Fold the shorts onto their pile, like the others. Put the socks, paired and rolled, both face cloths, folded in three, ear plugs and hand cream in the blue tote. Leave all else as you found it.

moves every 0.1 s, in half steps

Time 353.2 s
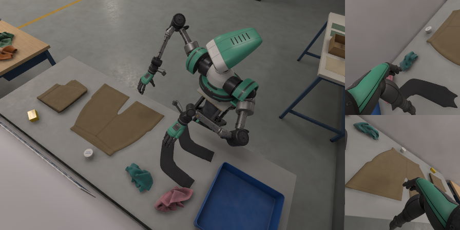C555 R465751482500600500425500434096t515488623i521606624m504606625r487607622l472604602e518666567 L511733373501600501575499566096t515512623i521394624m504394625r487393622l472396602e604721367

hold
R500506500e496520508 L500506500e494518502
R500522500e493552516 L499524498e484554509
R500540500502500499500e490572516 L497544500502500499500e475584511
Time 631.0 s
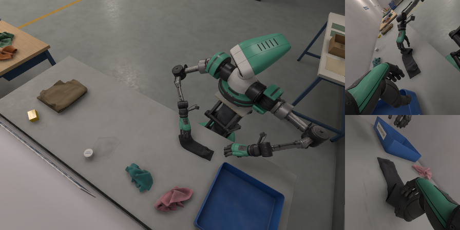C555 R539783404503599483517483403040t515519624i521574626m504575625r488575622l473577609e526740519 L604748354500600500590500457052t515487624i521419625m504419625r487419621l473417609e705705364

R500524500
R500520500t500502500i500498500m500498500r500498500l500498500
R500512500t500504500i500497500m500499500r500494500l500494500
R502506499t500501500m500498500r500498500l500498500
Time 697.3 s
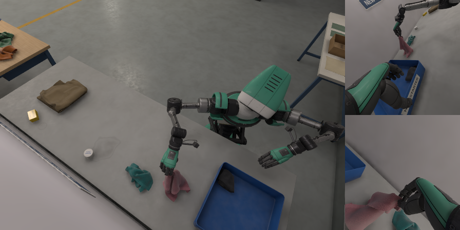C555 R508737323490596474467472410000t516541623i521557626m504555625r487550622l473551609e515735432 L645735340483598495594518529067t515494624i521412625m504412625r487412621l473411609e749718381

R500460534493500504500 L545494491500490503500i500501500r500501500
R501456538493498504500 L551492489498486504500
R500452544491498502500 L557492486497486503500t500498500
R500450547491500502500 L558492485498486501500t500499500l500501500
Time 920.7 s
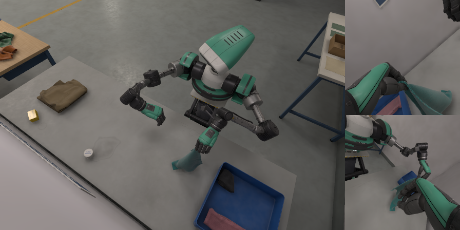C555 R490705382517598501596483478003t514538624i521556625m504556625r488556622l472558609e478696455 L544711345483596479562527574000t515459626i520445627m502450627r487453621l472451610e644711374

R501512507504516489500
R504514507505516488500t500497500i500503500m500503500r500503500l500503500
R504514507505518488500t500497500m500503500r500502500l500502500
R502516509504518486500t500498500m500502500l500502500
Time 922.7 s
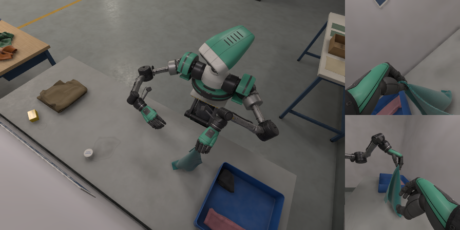C555 R496725390565575486533456417025t514527624i521567625m504567625r488568622l473569609e463723494 L544711345483596479562527574000t515459626i520445627m502450627r487453621l472451610e644711373

R505520506504520486500
R502512506504512492500
hold
hold
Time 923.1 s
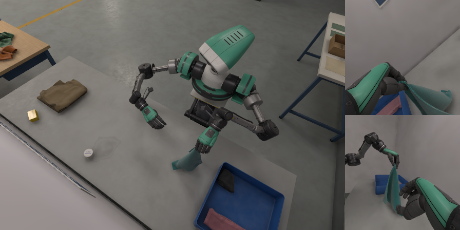C555 R496727391567572482525456414026t514526624i521567625m504567625r487568622l473570609e463723500 L544711346483596479562527574000t515459626i520445627m502450627r487453621l472451610e644711374

hold
R500500500
hold
Rt501499500i500502500m500501500r500501500l500501500
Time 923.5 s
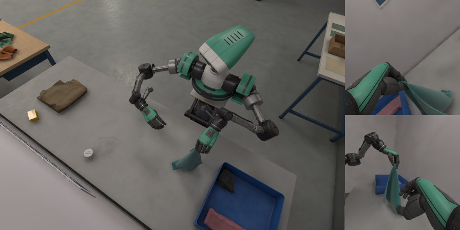C555 R496727391567572483525456414026t514526624i521567625m504567625r487568622l473570609e463723500 L544711346483596479562527574000t515459626i520445627m502450627r487453621l472451610e644711374

R501506502502506493500
R505516503505514488500m500501500r500501500l500501500
R508524506506520485500t500499500i500501500m500501500r500501500l500501500
R511526507507524484500t500498500i500501500m500501500r500502500l500502500
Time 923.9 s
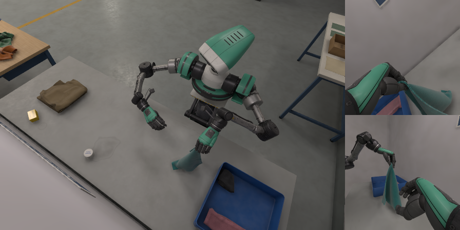C555 R497731392571567477511457410029t515525624i521569625m504569625r487569622l473571609e463723505 L544711345483596479562527574000t515459626i520445627m502450627r487453621l472451610e644711374

R512526505506526482500i500502500m500502500
R512528505506524482500
R514530504507524481500t500498500i500502500m500502500r500502500l500502500
R517530501507526481500r500501500
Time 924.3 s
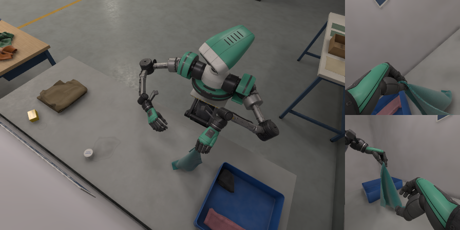C555 R501737392574558466488462408033t515523624i521571625m504571625r487572622l473574609e464723513 L544711346483596479562527574000t515459626i520445627m502450627r487453621l472451610e644711374

R518530500509526482500t500498500i500502500m500502500r500502500l500502500
R518532500509526482500
R521534500509526482500t500498501i500502500m500502500r500502500l500502500
R523534499509524482500m500501500
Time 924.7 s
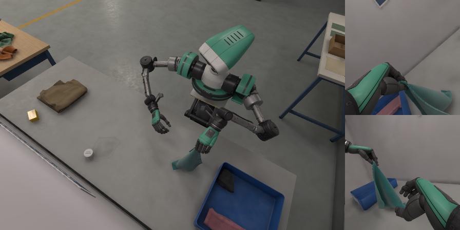C555 R505743392574550455466470411037t515521624i522573626m504573625r487573622l473576609e464721518 L544711346483596479562527574000t515459626i520445627m502450627r487453621l472451610e644711374

R520526496506520485500t500498500i500502500m500502500r500502500l500502500e493472495
R516518497504514489500e491462489
R512512498502510493500e493458488
R514514498502508493500e492456481
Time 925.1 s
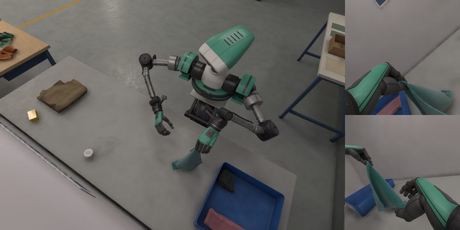C555 R508747391573545448455475414040t515519624i522575626m504575625r487575622l473577609e463714516 L544711345483596479562527574000t515459626i520445627m502450627r487453621l472451610e644711373

R513516500504510492500t500498500i499501500m500501500r500501500l500501500e492452478
R513522500505516490500e494458474
R517530496508520488500t500498500i500502500m500502500r500502500l500502500
R523534493507518486500
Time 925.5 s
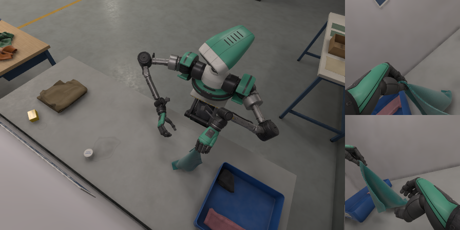C555 R512751390570541441443482420043t515518624i521576626m504576625r487577622l473579609e461706510 L544711346483596479562527574000t515459626i520445627m502450627r487453621l472451610e644711373

R526532491505518488500t500498500i500502500m500502500r500502500l500502500
R528532490507516489500 L500498500
R528530487507516489500t500498500i500502500m500502500r500502500l500502500
R531530481505514490500i500501500
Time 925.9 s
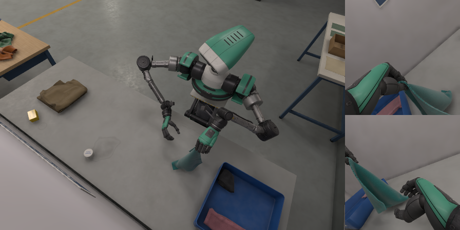C555 R518758387566538435433490427047t514516624i521578626m504578625r487578622l473581610e461706500 L544711345483596479562527574000t515459626i520445627m502450627r487453621l472451610e644711373

R538528473504512492500t501498500i500502500m500502500r500502500l500502500
R546528464504512492500i500501500m500501500
R552530459504512492500t500498500i500502500m500501500r500502500l500502500
R555528456502510493500m500501500e525518408
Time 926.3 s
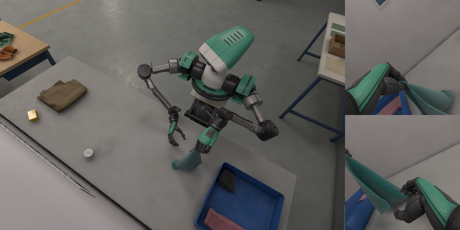C555 R527764379562535430426496432051t515514624i521580626m504580625r487580622l473583610e463710484 L544711345483596479562527574000t515459626i520445627m502450627r487453621l472451610e644711373

R550524457503508495500t500498500i500502500m500502500r500502500
R541518465502508496500l500501500
R531514474502506496500
R515508487
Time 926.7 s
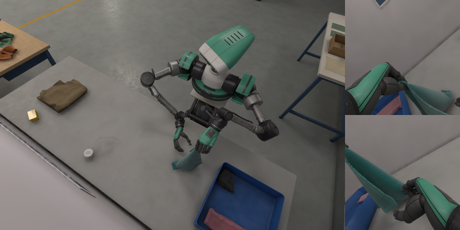C555 R536768372560534428423500436054t515513624i521581625m504581625r487582622l473584609e468714470 L544711345483596479562527574000t515459626i520445627m502450627r487453621l472451610e644711374

hold
hold
R501498502
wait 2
R509500492t500501500i500498500m500498500r500498500
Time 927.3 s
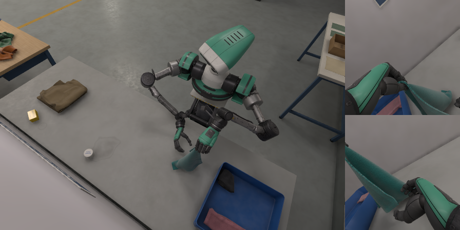C555 R536768372560534428423500436054t515512624i521581625m504581625r487582622l473584609e469714469 L544711345483596479562527574000t515459626i520445627m502450627r487453621l472451610e644710374

R520504486t500505500m500499500r500496500l500496500
R529506481t500503500m500498500r500498500l500499500
R533506480t500504500i500498500r500497500l500496500
R533504480t501509499i500494499m500496499e523506465
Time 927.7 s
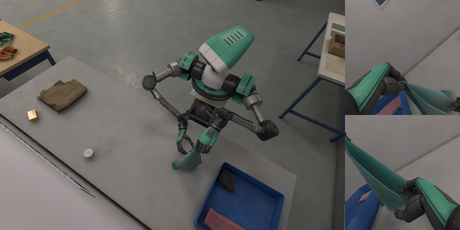C555 R541769368560534428423500436048t515516624i521579626m504580625r487579622l473582610e472716463 L544711345483596479562527574000t515459626i520445627m502450627r487453621l472451610e644710374

R529504481t500504500i500495500m500495500r500495500l500497500e520502468
R523504483i500496500m500495500l500497500
R520504486t500501500i500499500m500499500r500494500l500494500
R518502487t500509498i500495499m500498499
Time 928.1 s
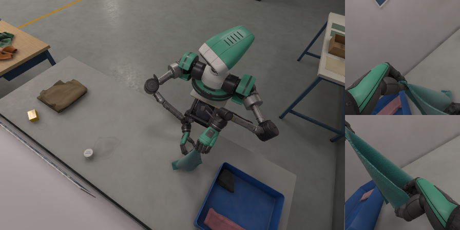C555 R547770364560534428423500436038t515521624i521574625m504574625r487573622l473576610e476717457 L544711345483596479562527574000t515459626i520445627m502450627r487453621l472451610e643711373

R515502490t500503500i500496500m500495500r500496500l500498500
R512502493t499502501m500496501r500496500l500496500
R508500494t499500501i500497500m500496500
Rt500501500i500499500m500499500
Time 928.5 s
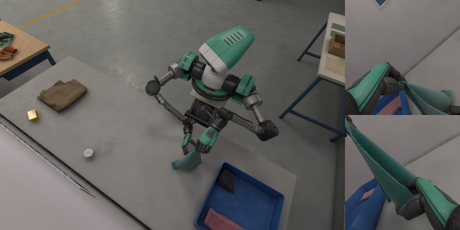C555 R549771363560534428423500436030t515525624i521569625m504570625r487568622l473571610e478718455 L544711345483596479562527574000t515459626i520445627m502450627r487453621l472451610e643711373

Rt501508498i500496499m500497499
Rt500503500i500497500m500495500r500498500l500497500
hold
Rt500498501i500502501m500501501r500498500
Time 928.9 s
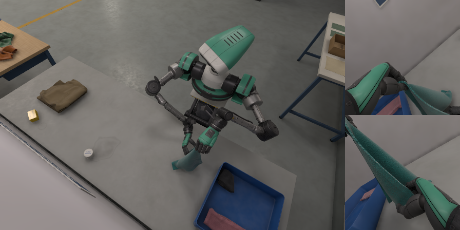C555 R549771362560534428423500436022t515529624i521566625m504566625r487566622l473568610e478718455 L544711345483596479562527574000t515459626i520445627m502450627r487453621l472451610e643711373

R500500500t500506499i500498500m500499500
Rt500503500i500496500m500497500r500497500l500497500
Rt500500501i500498500m500498500
Rt500503499i500498499m500498499
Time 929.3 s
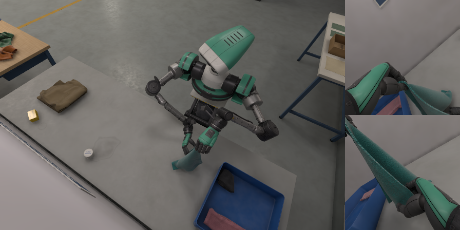C555 R549771362560534428423500436018t515531624i521564625m504564625r487563622l473565610e478718455 L544711345483596479562527574000t515459626i520445627m502450627r487453621l472451610e643711373

Rt500500501i500499500m500498500
Rt500504499i500498500r500497500l500497500
Rt500499501i500501501
Rt500501500i500501500
Rt500507498i500497499m500498499
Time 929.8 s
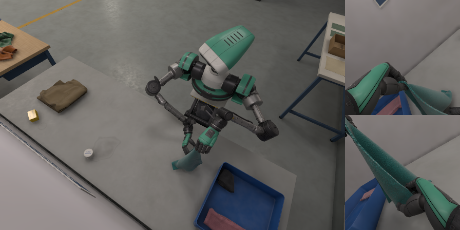C555 R549771362560534428423500436015t515533624i521563625m504562625r487560622l473562610e478718455 L544711345483596479562527574000t515459626i520445627m502450627r487453621l472451610e643711373

Rt500501500i500498500m500498500
Rt500503499i500499500m500499500r500497500l499497500
Rt501508497i500497499m500498499
Rt502516494i500492497m500496498r500497500l500497500
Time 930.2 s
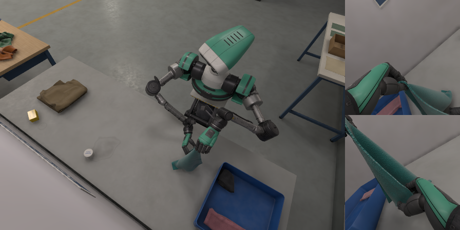C555 R549771362560534428423500436007t515538623i521561625m504560625r487558622l472560610e478718455 L544711345483596479562527574000t515459626i520445627m502450627r487453621l472451610e643711373

hold
Rt501510496m500497499
hold
Rt501510496i499494498
hold
Rm500497499l500499500
Rt501510496i500493498r500499500
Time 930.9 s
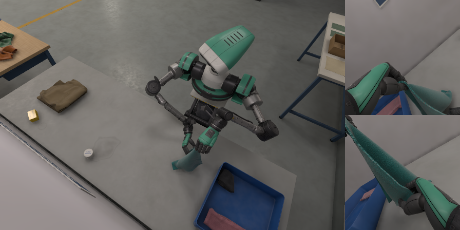C555 R549771362560534428423500436000t516544621i520559624m504557624r487556622l473558610e478718455 L544711345483596479562527574000t515459626i520445627m502450627r487453621l472451610e643711373

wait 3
Rt501511496
Ri500492498
Rl500499500
Rm501497499r500499500
Rt501511495i499491497m501496499
Rr500499500l500499500
Rr500499500
Rt501512495
R501498502 Lt502475490i500518493
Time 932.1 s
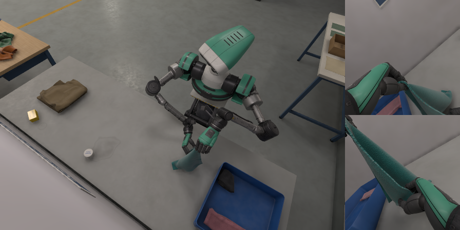C555 R549771362560534428423500436000t517544622i521559625m504556624r487554622l473556610e478718455 L544711345483596479562527574000t516459626i520445627m502450627r487453621l472451610e643711373

R498494504503498503500e489528525 L500496500t502474490
R490486506504498507500e480564554 L502494499500498500500i498518493
R485486507e485600573 L499492498t499473490
R488494505500500503500e497582555 L499492498502498499500m502505497
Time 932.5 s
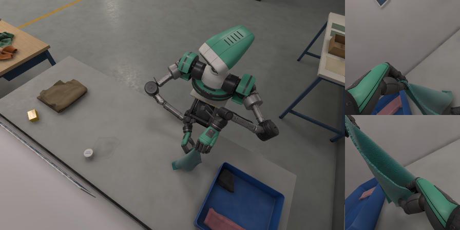C555 R547769364559538429423499436000t517544622i521559625m504556624r487554622l473556610e476731464 L544710345483596479562526574000t517458626i523445627m503454625r487453621l472451610e643710373

Re502536524 L500494497
L500496497
hold
hold
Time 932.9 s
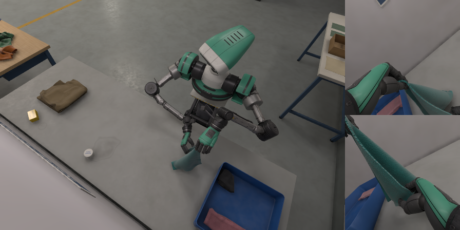C555 R547769363559538429424498436000t517544622i521559625m504556624r487554622l473556610e476735467 L544709344484597480561526575000t517458626i523444627m504453626r487453621l472451610e642710373

L500498503
hold
R500498500
hold
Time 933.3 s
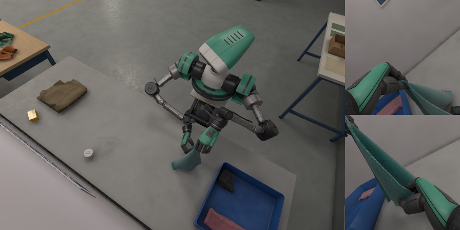C555 R547769363559538429423498436000t517544622i521559625m504556624r487554622l473556610e476735467 L544709345484597480561526575000t517458626i523444627m504453626r487453621l472451610e642710373

hold
hold
hold
hold
hold
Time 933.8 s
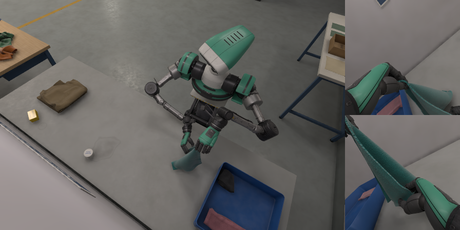C555 R547769363559538429423498436000t517544622i521559625m504556624r487554622l473556610e476735467 L544709345484597480561526575000t517458626i523444627m504453626r487453621l472451610e642710373

hold
hold
hold
hold
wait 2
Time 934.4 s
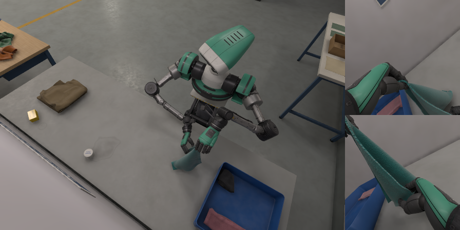C555 R547769363559538429423498436000t517544622i521559625m504556624r487554622l473556610e476735467 L544709345484597480561526575000t517458626i523444627m504453626r487453621l472451610e642710373

R493496504498496501500 L500498500500498500500
R485494507496492501500 L500496500
R479490510494488502500 L499494498
R475488511493486501500 L500494497498498501500
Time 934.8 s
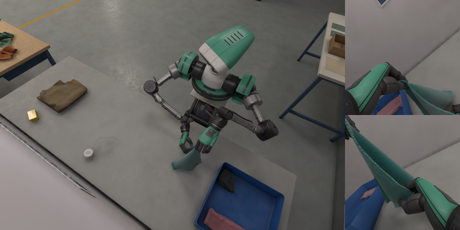C555 R544768365562537431427496432000t517544622i521559625m504556624r487554622l473556610e473734471 L544709344484597480561526575000t517458626i523444627m504453626r487453621l472451610e642709373

R471484509490484501500 L500494497
R469484510490482501500 L500494497500498500500
R468482511491482502500 L500492497
R465482511491482502500 L500492494500498500500
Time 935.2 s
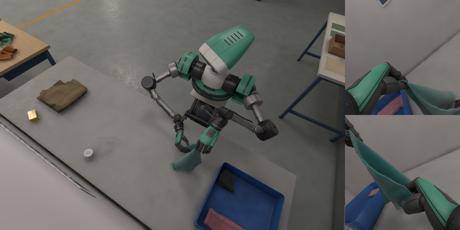C555 R538765367570533437436490424000t517544622i521559625m504556624r487554622l473556610e469731479 L544707344484596479560526576000t517458626i523444627m504453626r487453621l472451610e641709373

R465480511494482505500 L500492494500496500500
R467478510495482510500 L499494496
R467472507498480513500 L499494496500498500500
R464472507499480514500 L499494493500498500500
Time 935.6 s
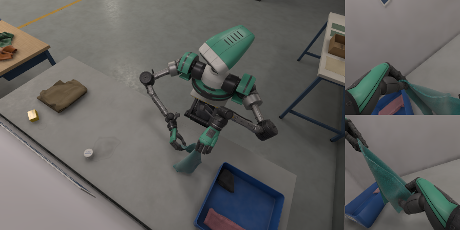C555 R531760369576536446448484416000t517544622i521559625m504556624r487554622l473556610e465727485 L543706343484597479558526577000t517458626i523444627m504453626r487453621l472451610e640708373

R461470507498480513500e487464519 L499492493500496500500
R461468504499480514500 L499492493
R461466504501484517500 L499492493
R461464504504488520500 L498492491500498500500
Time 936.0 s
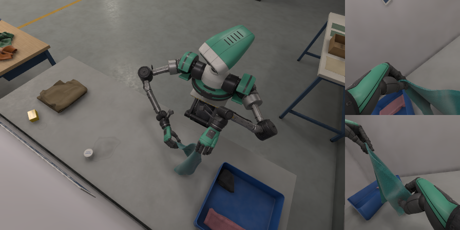C555 R523754371579544457463479410000t517544622i521559625m504556624r487554622l473556610e463718489 L543705341485597479557526578000t517458626i523444627m504453626r487453621l472451610e639707373

R460462502505490522500 L499492490
R456458500507492523500 L499494490500496500500
R457458499507490523500 L498494488
R462456498505490525500e502450499 L498494488498498501500
